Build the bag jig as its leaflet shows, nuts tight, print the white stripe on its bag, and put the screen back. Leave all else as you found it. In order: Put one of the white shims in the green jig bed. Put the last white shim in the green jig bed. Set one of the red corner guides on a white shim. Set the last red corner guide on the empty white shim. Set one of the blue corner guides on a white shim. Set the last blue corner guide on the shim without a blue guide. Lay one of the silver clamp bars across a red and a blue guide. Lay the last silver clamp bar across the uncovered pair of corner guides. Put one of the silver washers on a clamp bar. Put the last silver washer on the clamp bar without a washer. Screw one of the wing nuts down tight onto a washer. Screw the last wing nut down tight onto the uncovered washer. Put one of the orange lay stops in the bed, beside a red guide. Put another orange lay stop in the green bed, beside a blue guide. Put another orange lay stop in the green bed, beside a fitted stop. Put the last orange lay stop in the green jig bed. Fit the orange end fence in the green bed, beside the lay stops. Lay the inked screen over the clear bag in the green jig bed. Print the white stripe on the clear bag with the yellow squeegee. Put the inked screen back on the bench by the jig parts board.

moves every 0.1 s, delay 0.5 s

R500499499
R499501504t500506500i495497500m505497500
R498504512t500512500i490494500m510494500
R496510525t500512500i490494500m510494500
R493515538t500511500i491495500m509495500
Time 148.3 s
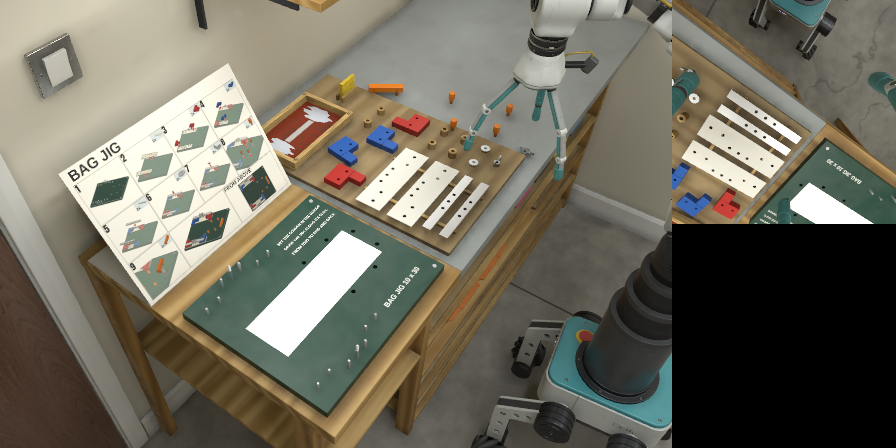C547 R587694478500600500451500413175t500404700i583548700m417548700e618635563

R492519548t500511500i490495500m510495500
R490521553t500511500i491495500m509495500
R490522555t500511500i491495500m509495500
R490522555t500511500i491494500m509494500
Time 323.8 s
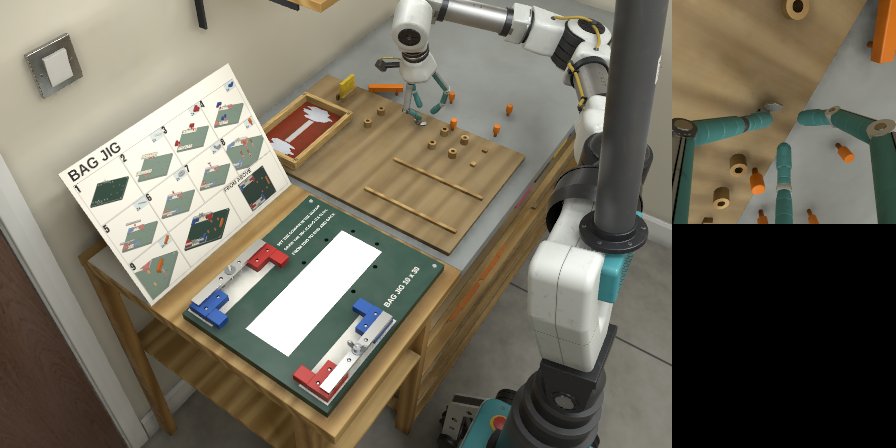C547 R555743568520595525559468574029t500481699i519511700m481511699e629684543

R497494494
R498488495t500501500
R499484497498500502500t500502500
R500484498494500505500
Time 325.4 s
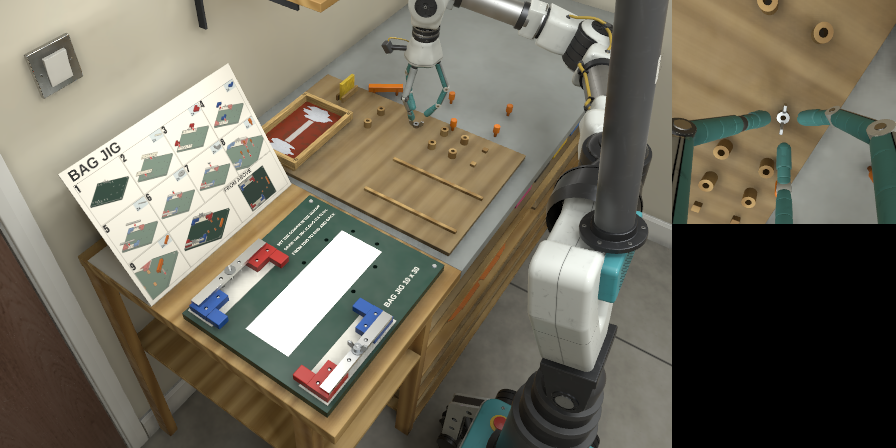C547 R551739563499600500562501578031t500478700i519511700m481511699e636685542

R501502499500488499500t500502500i498499500m501499500
R501503498501484499500t500505499i493496498m507496498
R500503498501481499500t500497502i504502502m497502502
R500504499500480500500t500498501e501498500
R501505499500482500500
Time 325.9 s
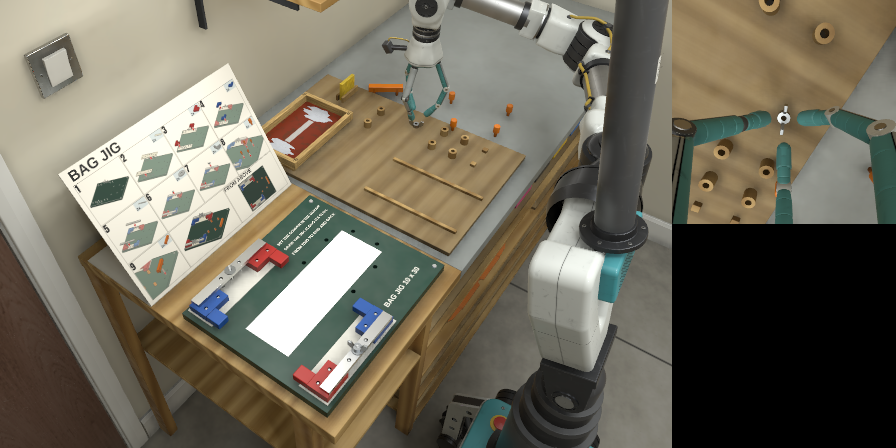C547 R551740563499600500561501579028t500480699i518510699m482510699e636685542

R501507499500486500500
R501510498500491500500
R501513499
R500514499
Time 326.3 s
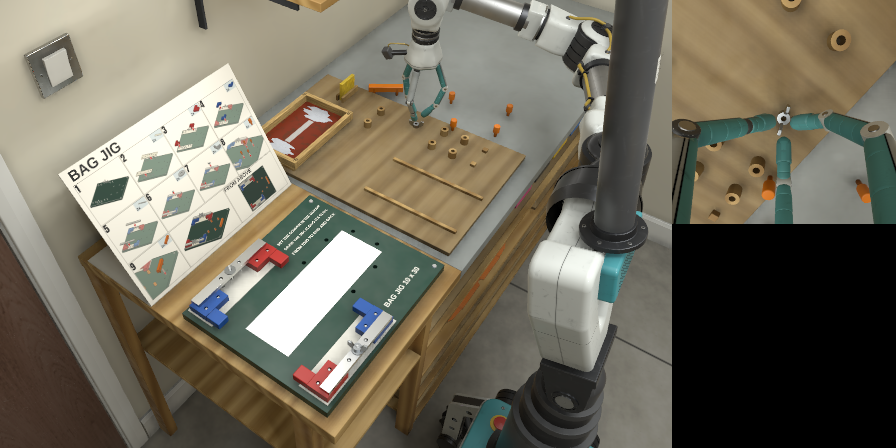C547 R551741563500600500545500589020t500483699i514508699m486508699e636685542

R500512499
hold
hold
hold
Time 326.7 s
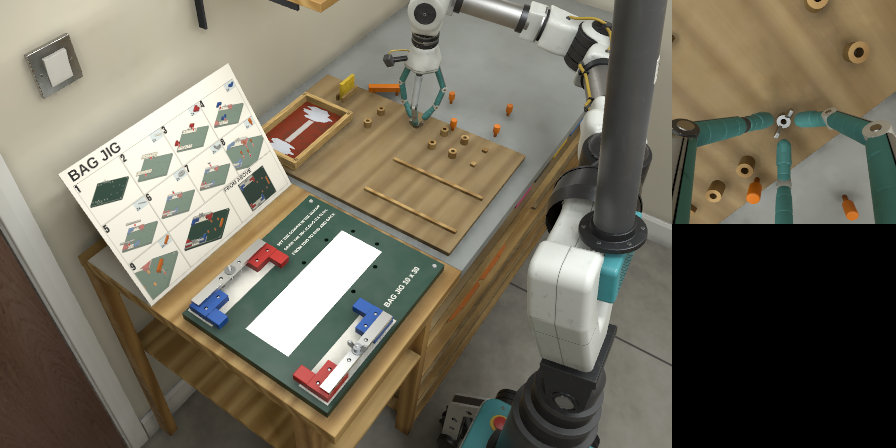C547 R551744563500600500530500595024t500481700i516509700m484509700e637685542

Rt500504500i497498500m503498500
Rt500506500i495497500m505497500
Rt500506500
Rt500506500i495497500m505497500
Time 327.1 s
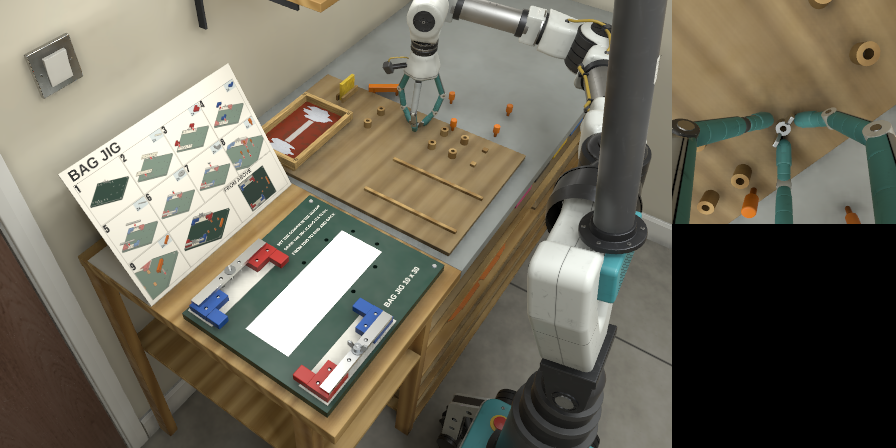C547 R551748563500600500530500595024t500481700i516509700m484509700e637686542

Rt500501500i495497500m505497500
Ri494496499m500500499
Rt500500499
Ri494496499
hold
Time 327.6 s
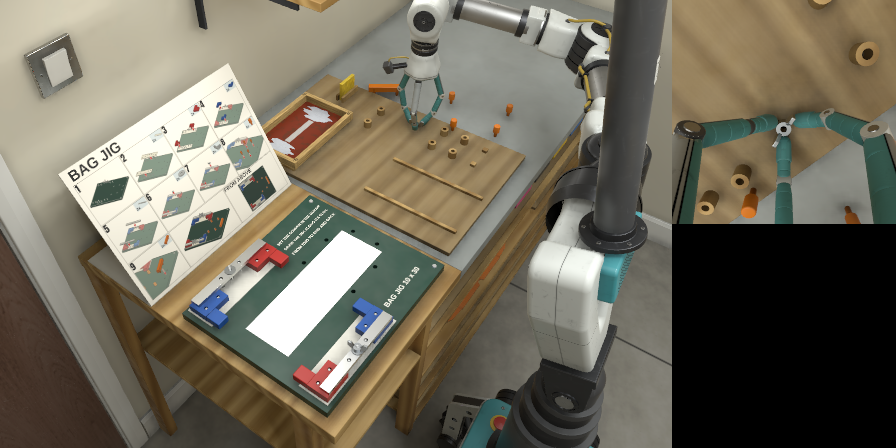C547 R551748563500600500530500595016t500487700i514508700m488507700e637686542

Rt500502499i498498499
Rt500506498i492495497m505497498
Rt500510497i488493495m510494497
R501499498t500509497m509494497
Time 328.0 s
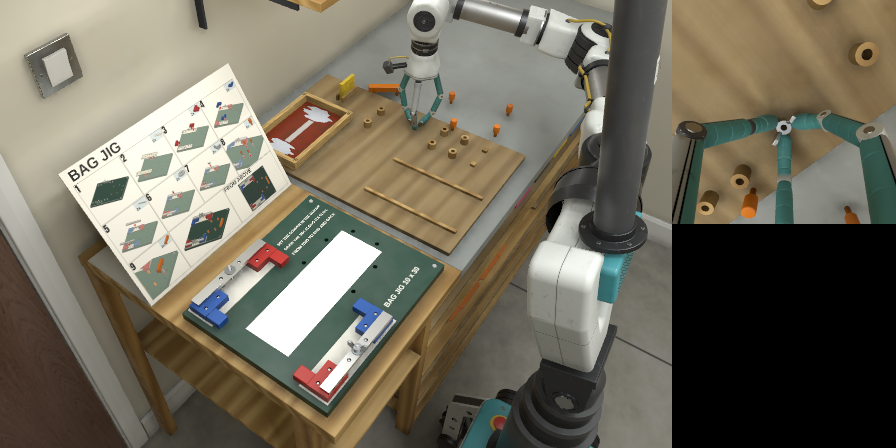C547 R551748563500600500530500595014t500486700i512507700m489507699e637686542

R501492498
R501483499i489492495m507496497
R500474499
R500470498
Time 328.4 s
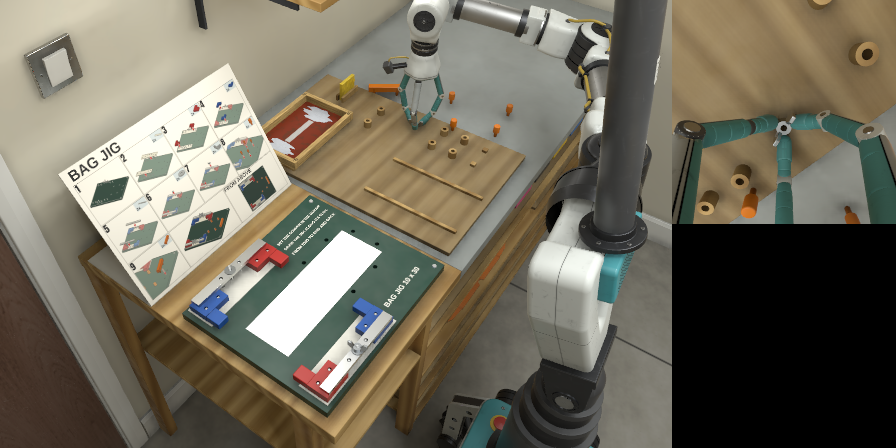C547 R551748563500600500530500595012t500487699i511507700m490506698e637686542

R498467496
R494467491
R481473476500499500500i490491496
R466482460500498500500
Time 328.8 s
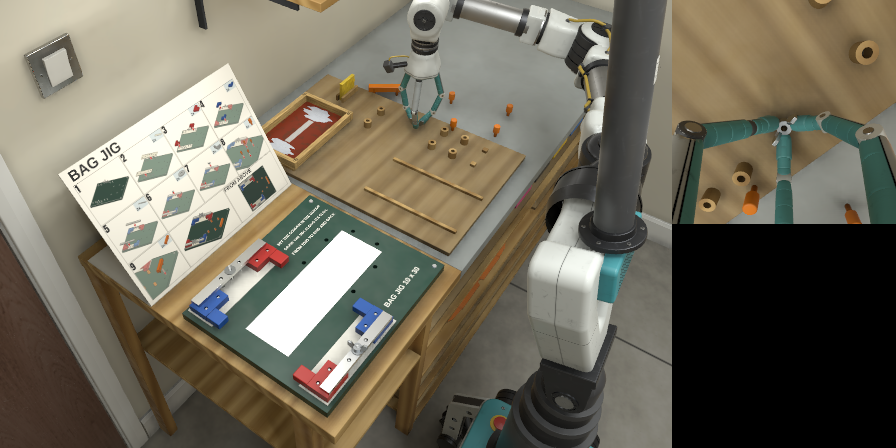C547 R551745563500600500530500595010t500488699i510507699m491505698e637685542

R454491447500497500500
R450495441e453499504
R449498438500497500500e450499502
R448498437e446498499
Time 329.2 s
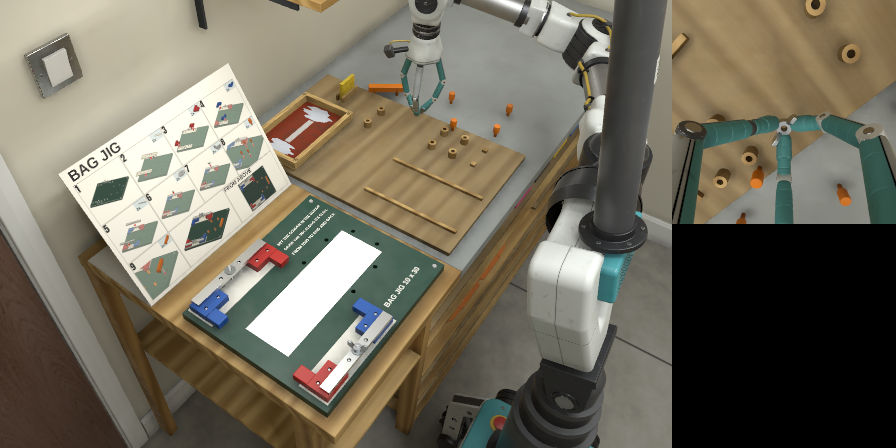C547 R551736562500600500530500595010t500488699i510507699m491505698e635683542

R448499437500497500500
R448499437500497500500i490490496
R449500438500497500500e441493490
R448499438500497500500e441489486
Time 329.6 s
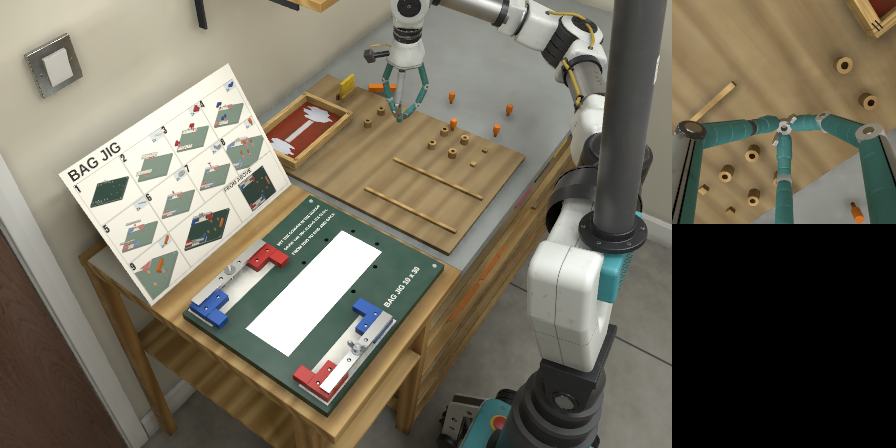C547 R535732545500600500527500596010t500488699i510507700m491505698e619682544

R449498438e440488482
R448498438500498501500
R449499438500497501500
R448499439
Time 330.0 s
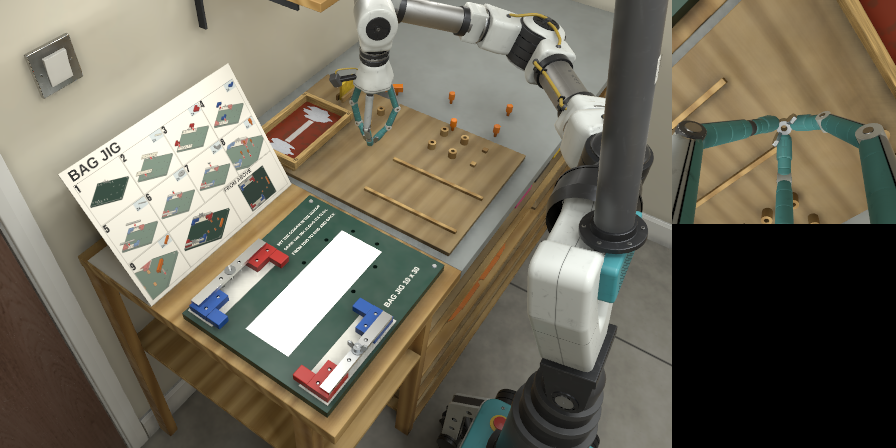C547 R519732526501600500524500597010t500488699i510507700m491505698e603682543

R449499438500497500500
R449499438500497500500
R448499438
R448499438500497501500
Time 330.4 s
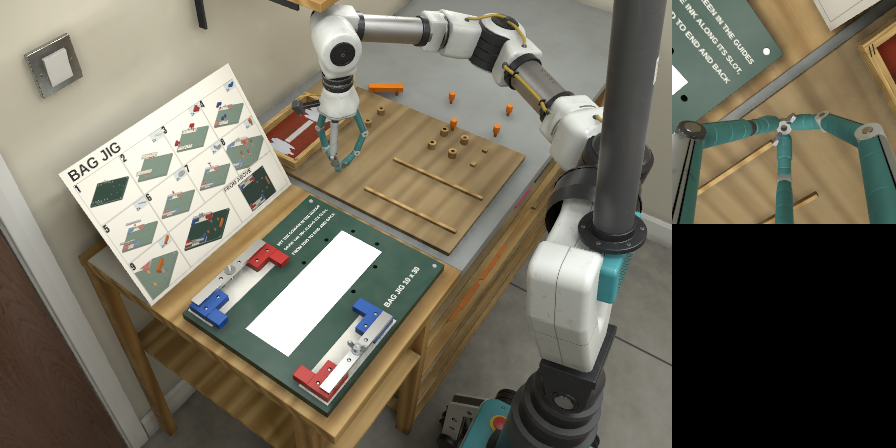C547 R501732505501600501522499598010t500488699i511506700m492505698e581678537

R448499438
R449499438500497501500
R450499439500497501500
R453500442
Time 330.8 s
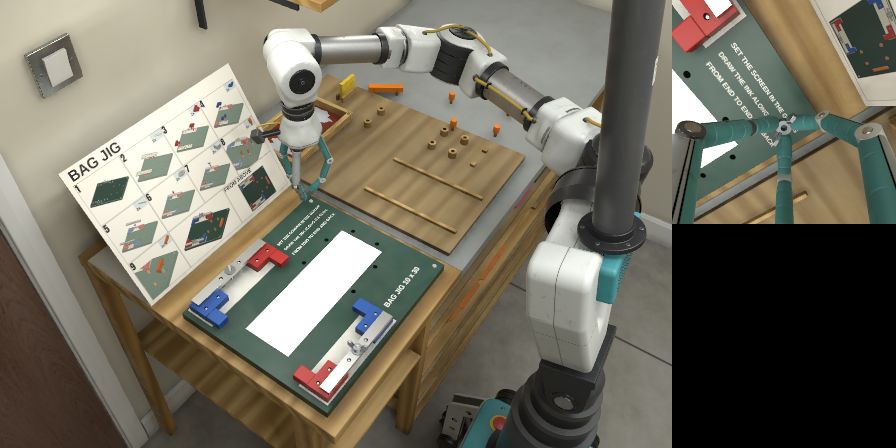C547 R481732481502600500517499598010t500488699i511506700m492505698e554677520

R463504454500498501500
R475508469
R488507485
R496504494
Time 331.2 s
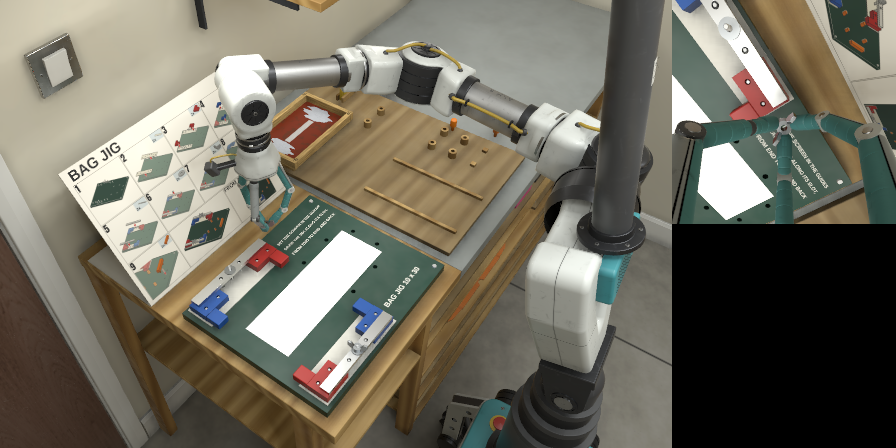C547 R463732460502600500515499599010t500488699i511506700m492505698e537675499

hold
R501499499500500501500
R500499499t500507498i490490495m506497498
R501499499500500501500
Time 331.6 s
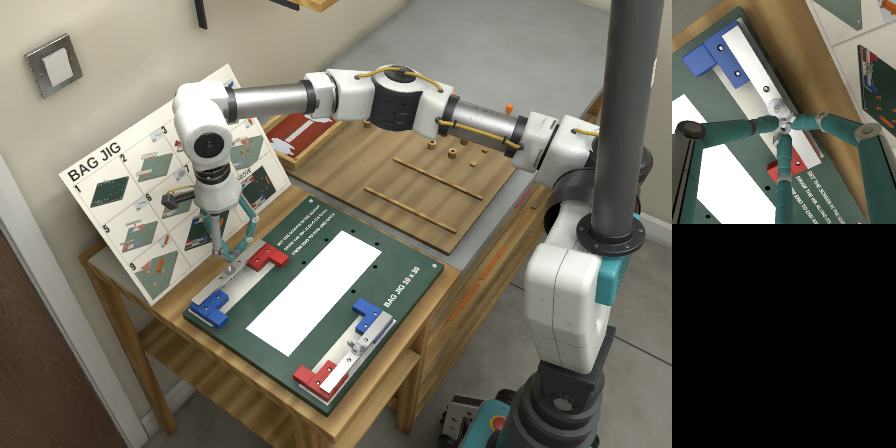C547 R451733446502600500512499599010t500488699i511506700m492505698e529674485

R502501498501500503500
R504503496501500505500
R504504496502500505500
R503505497
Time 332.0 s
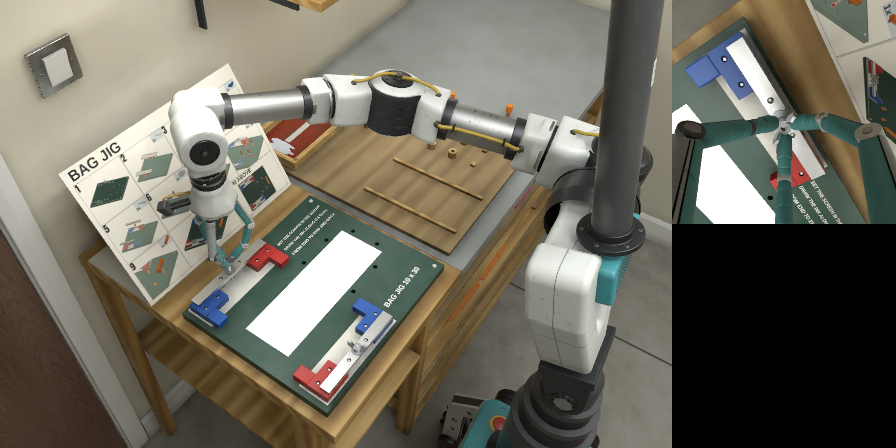C547 R450734445501600500512500599010t500488699i511506700m492505698e529675484

R502505498
R501506499
hold
hold
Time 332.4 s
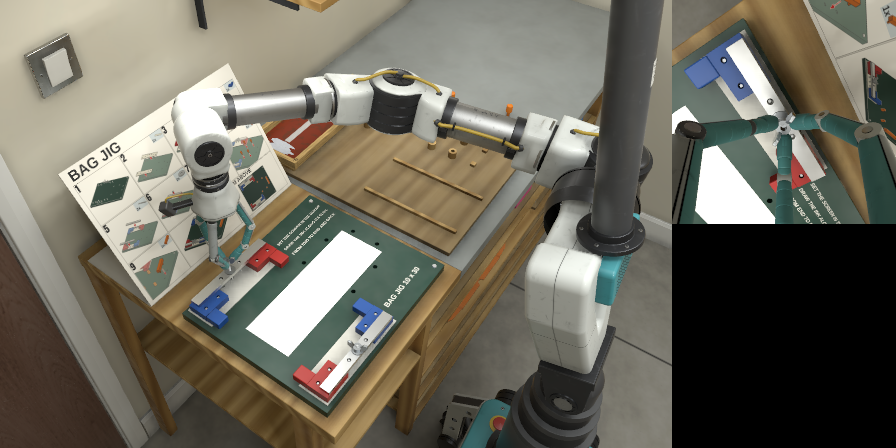C547 R450735444497600501512499599010t500488699i511506700m492505698e530675487

hold
hold
R501501498500505500500t501512496i484488492m510493496
R501502498500514500500t501513495i483487491m512492495
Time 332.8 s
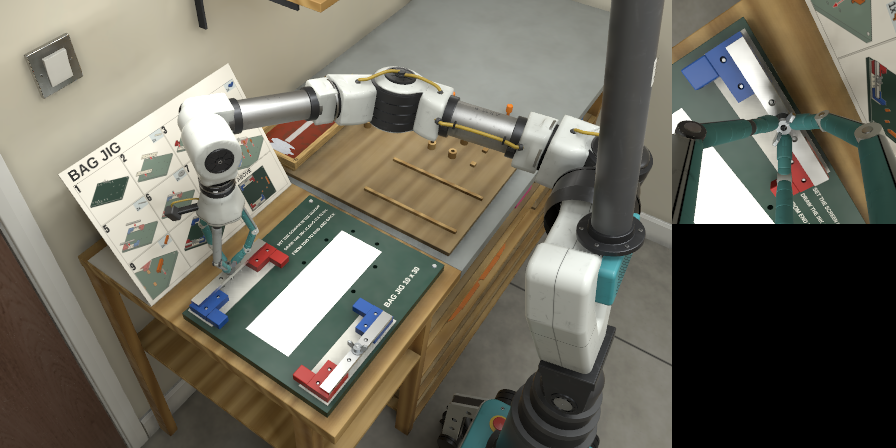C547 R451737444496600502512499599010t500488699i511506700m492505698e530676488

R500503497500534500500t501514495i482486491
R500501497500553500500i483486492
R499499497499567500500t501513496
R499499497500572500500t501512496i483487492m512491495
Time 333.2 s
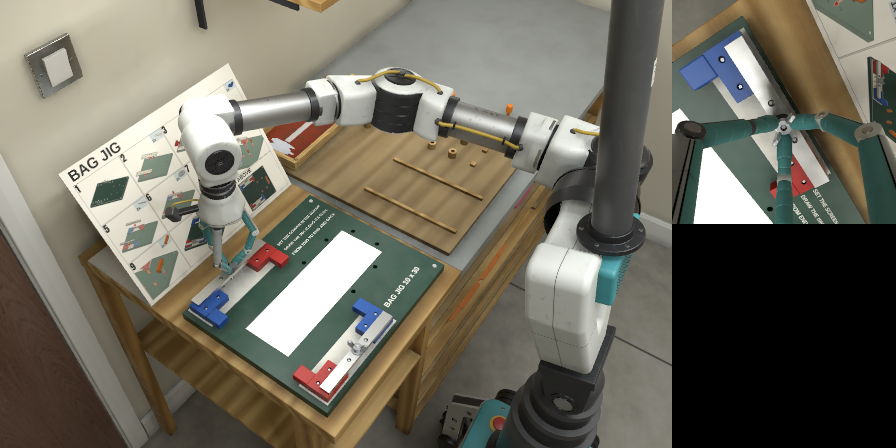C547 R451738444496600502512499599010t500488699i511506700m492505698e530676488

R499499497500573500500
R498499497500573500500
R498500498500573501500
R498500499500573500500
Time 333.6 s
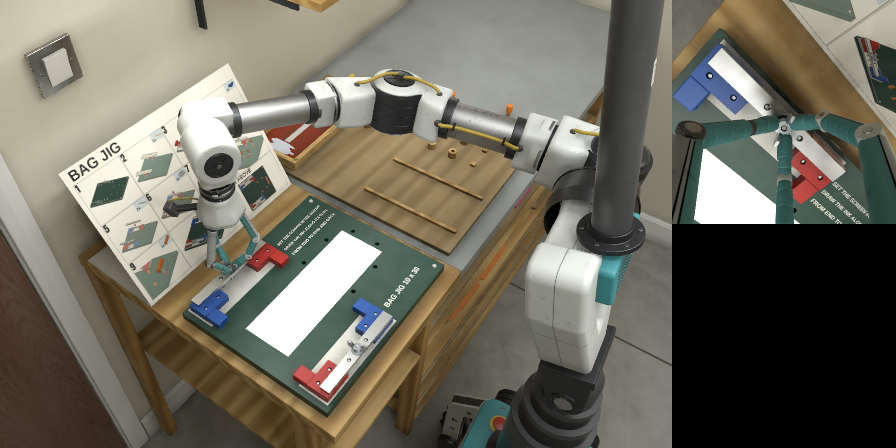C547 R451739444497600503552499585009t500488699i510505700m492506698e529677486

R498499499500573500500
R498499499499574500500t501513496m510490495
R499499500500574500500
R499499500500574500500t501512496i481488491
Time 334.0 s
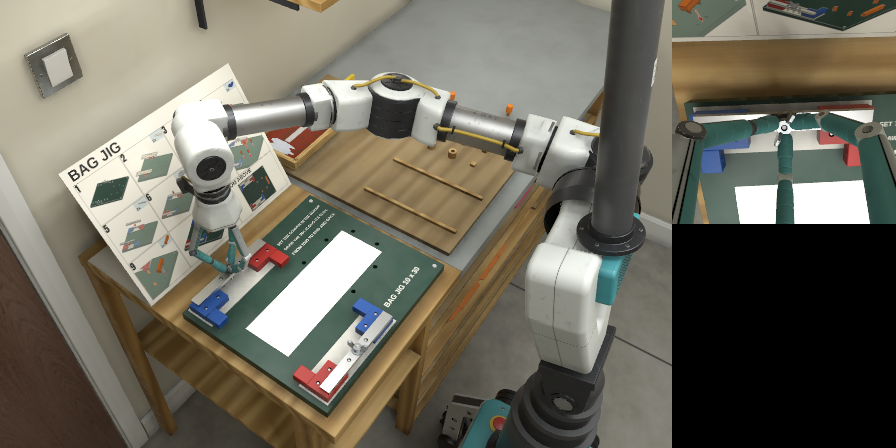C547 R450739444500600504599499515009t500488699i511505700m493506698e528676483

R499500501500573500500
R500499501500569500500
R500499500500549500500
R500499500500526500500
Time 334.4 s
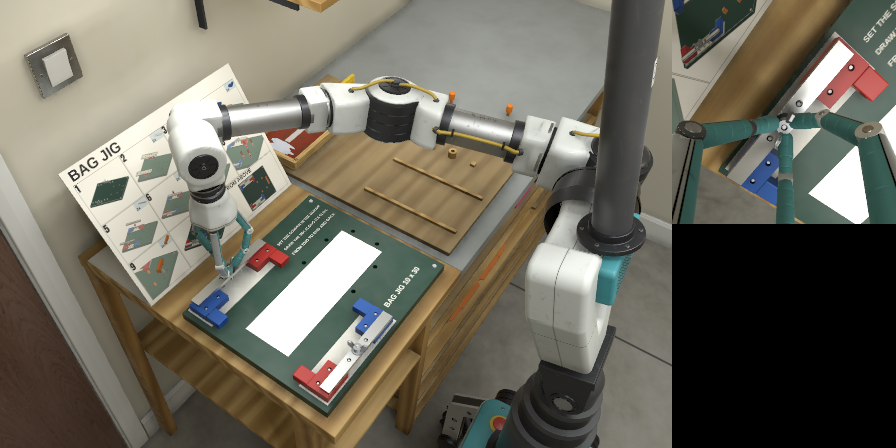C547 R450739443503600502576499434009t500488699i511505700m493506698e527677482

hold
Rt501513496i481489492m509490496
Rt501513496
Rt501510497i485492494m507493497
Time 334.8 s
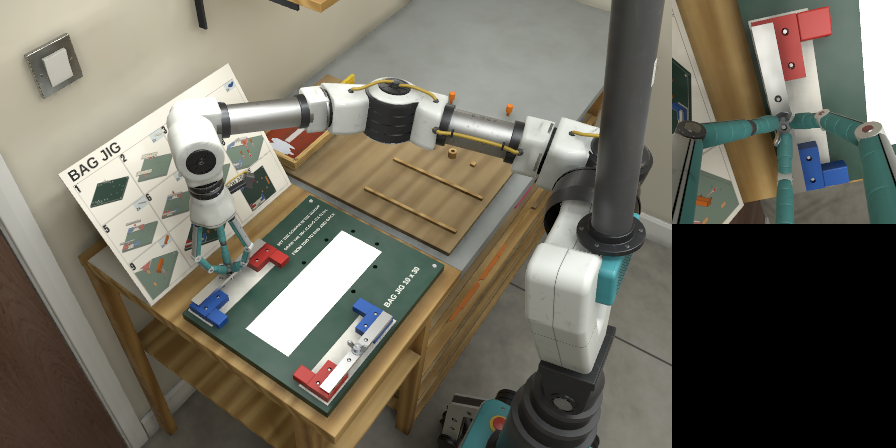C547 R450739444503600499501499400009t500488699i511505699m493505698e528678483

R502497499501500502500t500503499i495497498m503498499
R503496498502500504500t500499500i501500500m500501500
R503495497502500504500t500499500i501500500m499501500
R504496496501499502500t500498500i502500500m499501500
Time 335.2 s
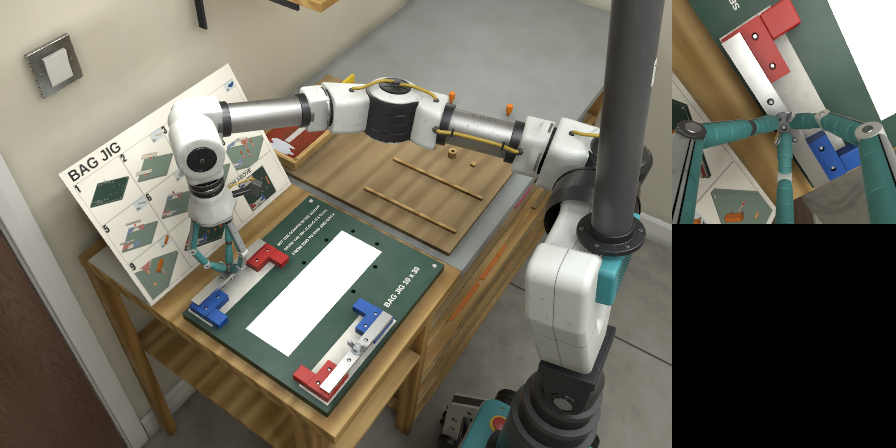C547 R450739444503600498488498401009t500488699i511505699m493505698e528678483

R509497493500494501500t500498500i502500500m498501500
R515499489500488500500t500495500i506503500m495503500
R516500483500483500500t500488500i509506500m489505500
R513500479501482500500t500487500i510507500m487506501
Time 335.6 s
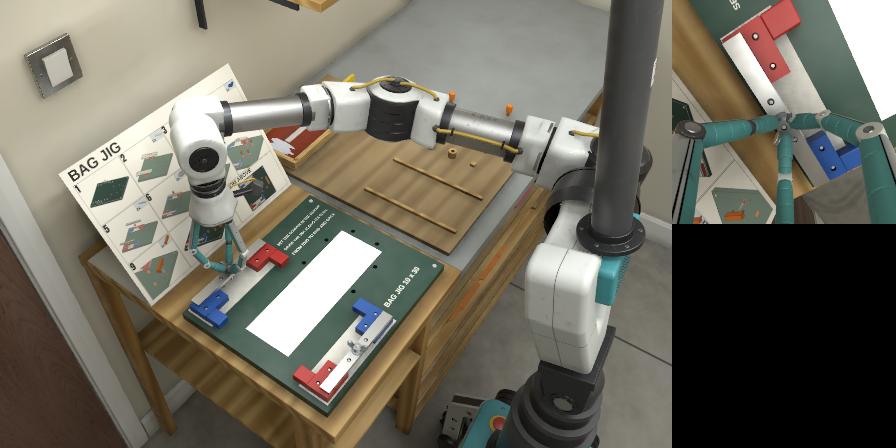C547 R450738444501600499488499401011t500487699i512506700m492506699e528678484

R506500476501482500500t500492500
R500499477500482500500t500498500
R493499480500481500500m498501500
R488499486500481500500t500505500
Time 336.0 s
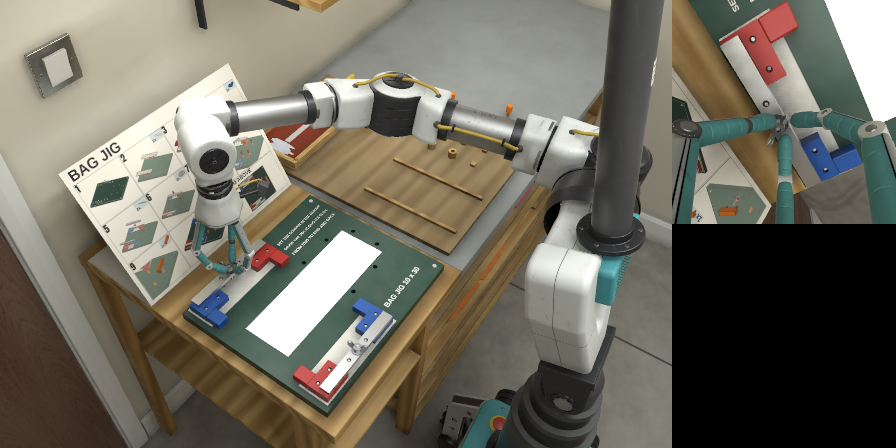C547 R453738442499600500496500400022t500481700i516508700m488508699e530678487

R484499495500481500500t500506499
R484499504500481500500t500504499
R488500513500481500500
R495499519500481501500
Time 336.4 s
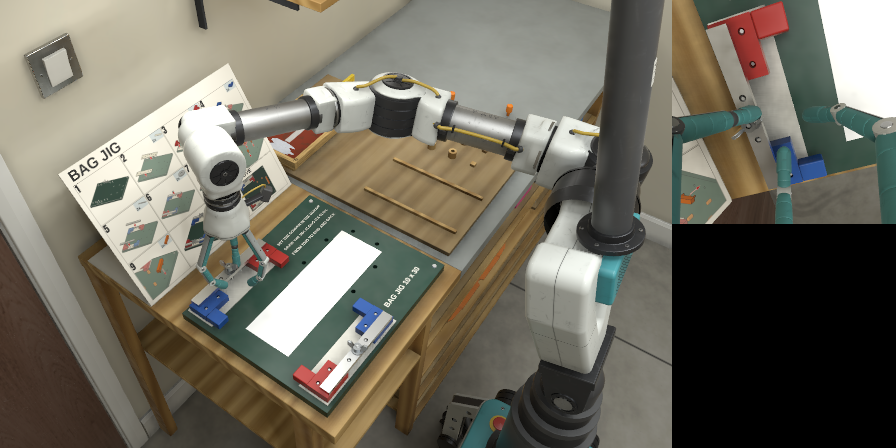C547 R455738435499600500518500402046t500468700i525514700m476514700e528677484

R503500522500481501500t500496501
R510500522500482501500t500494501
R517499518501482500500t500494501
R523499513501482500500t500495501
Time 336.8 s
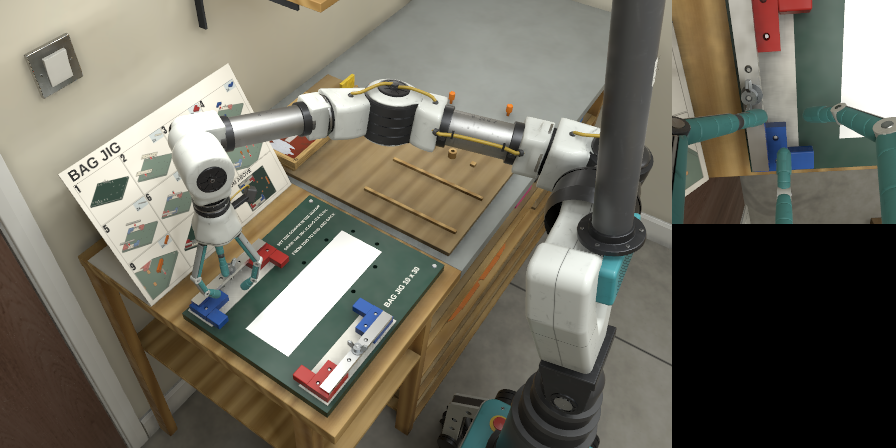C547 R451738433500600500536500407041t500475699i525514700m476514700e526677479

R525499505501482499500t500496501
R525500498500482499500
R520499490500482499500t500501500
R514499485500481500500t500504500
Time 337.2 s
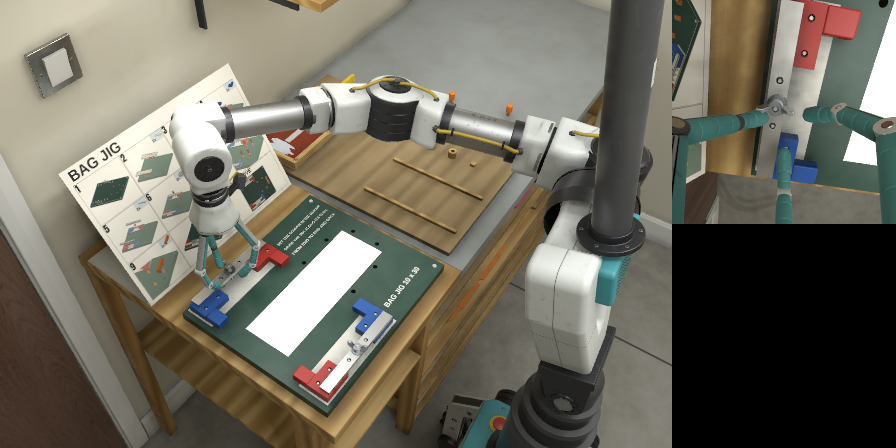C547 R451738440499600500559500419042t500474699i525514700m476514700e529677486

R505499482500481500500t500506499
R497500482500481500500t500507499
R490500485500482499500t500507499
R485499491500481500500t500506499
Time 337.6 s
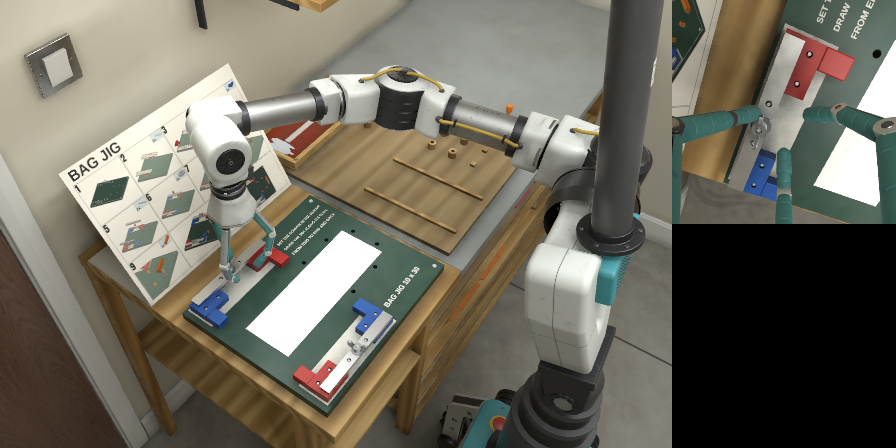C547 R458738443499600500573501432047t500467700i525514700m476514700e532678492

R482499499500481500500
R482499509500481500500t500499500
R486499517500482500500t500496500
R491499521500482501500t500494501
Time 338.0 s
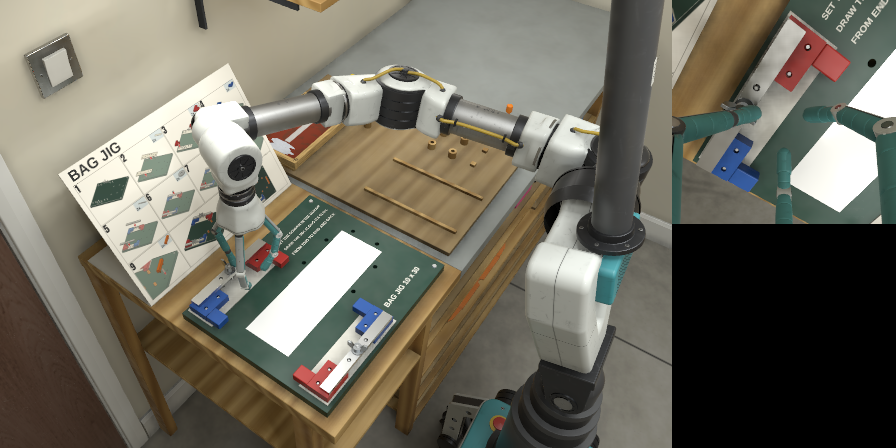C547 R460738439499600500588501452045t500470700i525514700m476514700e531678490

R499499524500482501500t500493501
R507499524500482501500t500494501
R514500520501482500500t500495501
R519500514501481500500
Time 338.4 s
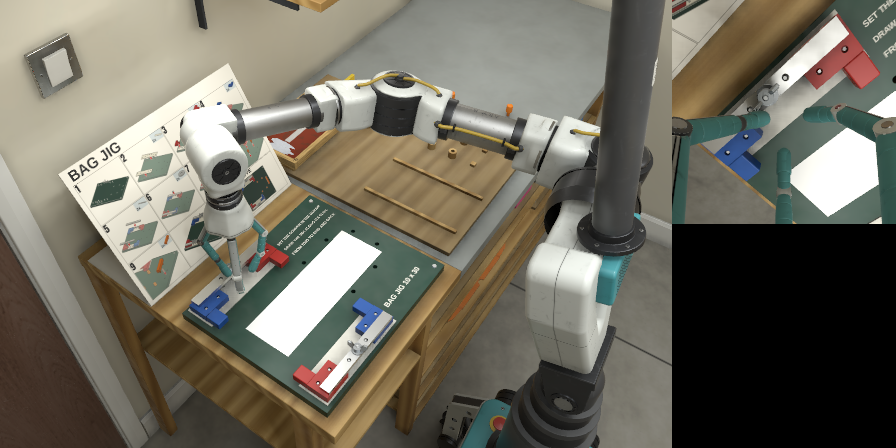C547 R455738438500600500596500473039t500478698i525514700m476514700e529677486

R521500505501481500500
R520499498500482500500t500503500
R515499491500482499500t500505499
R509499485500482499500t500507499
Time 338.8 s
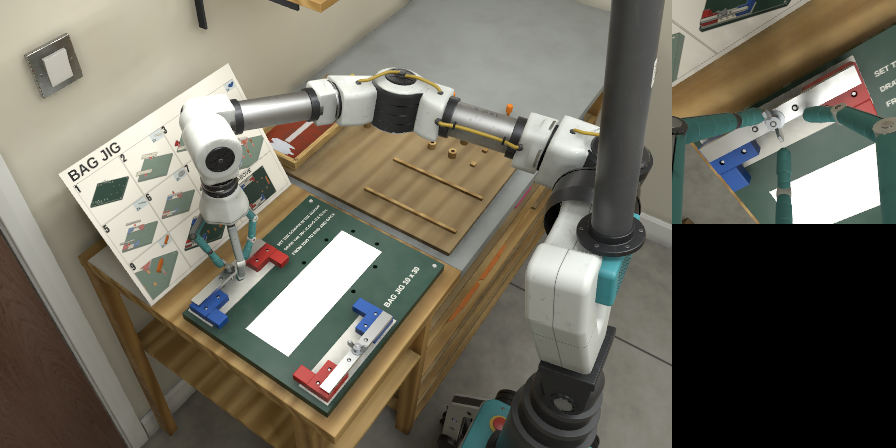C547 R454738446499600499600501494045t500469700i525514700m476514700e532677492

R501499482500481499500t500508499
R494499481500481500500t500506499
R486499485500481500500t500503499
R480499492500481500500
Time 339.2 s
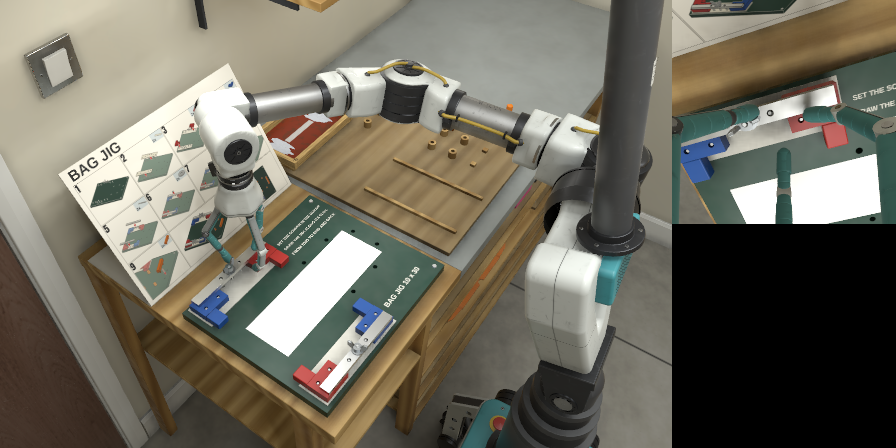C547 R460738449498600500599502516048t500465701i525514700m476514700e535678498

R478499501500481500500t500497501
R478499508500481501500t500494502
R482499515501482501500t500493502
R487500521501482501500t500493501
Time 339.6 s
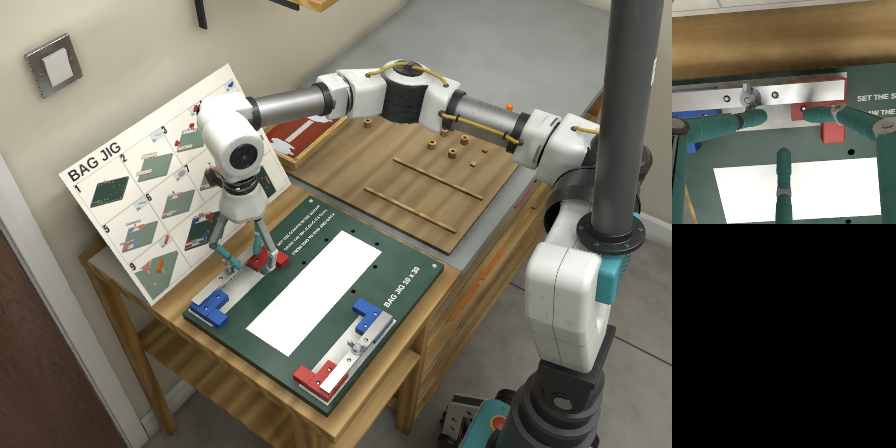C547 R461738444499600500593501537041t500476699i525514700m476514700e533678494

R496500523501482500500
R503499523500482500500
R511499518500482500500
R515499512500482500500t500503500
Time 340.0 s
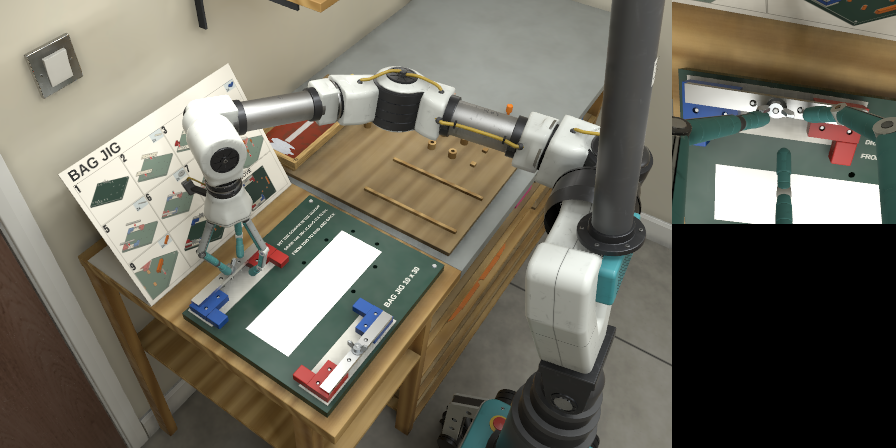C547 R453738445500600499582501558041t500475699i525514700m476514700e530677489

R517500503501482500500t500505499
R516499495501482500500t500506499
R512499488501481500500t500507499
R507499482500481500500t500505499
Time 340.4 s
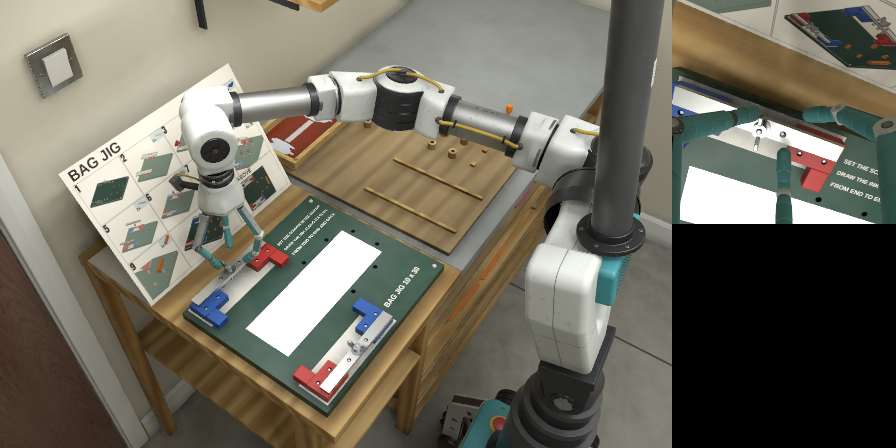C547 R452738452499600500567501574047t500467700i525514700m476514700e532677493

R499499478500481499500
R491499478500481499500
R483499484500481500500t500497501
R479499491500482500500t500494502
